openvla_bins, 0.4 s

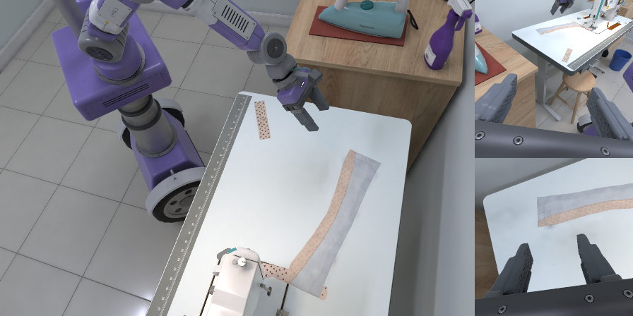R 202 -106 917, 61 61 50, -47 79 -40, 60. L -63 -697 1177, 39 91 -16, -92 39 -1, 94. Camera 935, -12 -50 -86

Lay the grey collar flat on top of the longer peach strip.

done
